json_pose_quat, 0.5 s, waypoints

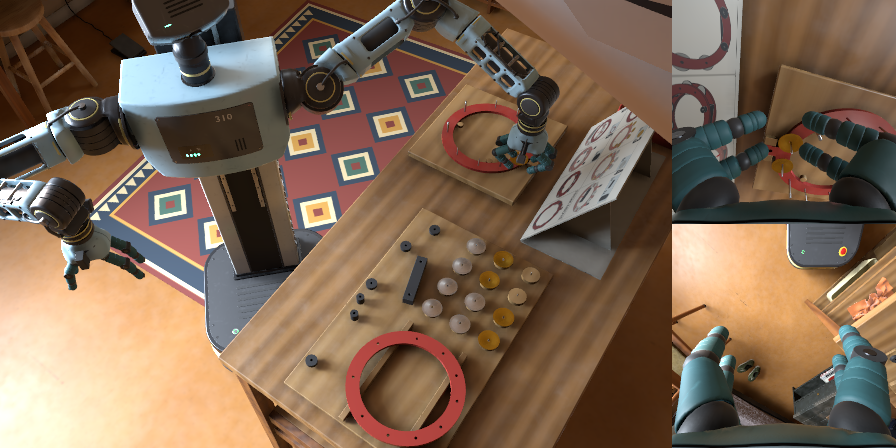R 356 -240 216, 0 0 -100, 0 100 0, 112, tips 19 -66 131, 19 66 131, -19 66 131, -19 -66 131. L 165 680 85, 0 0 -100, -52 -86 0, 30, tips 19 23 109, 19 -23 109, -19 -23 109, -19 23 109. Base. Camera 1079 186 1248, -58 3 -81, 15 99 -7
{"right": {"position": [0.356, -0.240, 0.216], "rotation": [0.001, 0.000, -1.000, 0.001], "gripper": 0.112, "thumb": [0.019, -0.066, 0.131], "index": [0.019, 0.066, 0.131], "middle": [-0.019, 0.066, 0.131], "ring": [-0.019, -0.066, 0.131]}, "left": {"position": [0.165, 0.680, 0.085], "rotation": [0.001, -0.963, 0.269, 0.001], "gripper": 0.030, "thumb": [0.019, 0.023, 0.109], "index": [0.019, -0.023, 0.109], "middle": [-0.019, -0.023, 0.109], "ring": [-0.019, 0.023, 0.109]}, "base": [0.000, 0.000, 0.000]}

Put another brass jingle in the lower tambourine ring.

{"left": {"position": [0.358, 0.602, 0.086], "rotation": [0.000, -0.973, 0.233, -0.003], "thumb": [0.019, 0.023, 0.108], "ring": [-0.019, 0.024, 0.108]}}
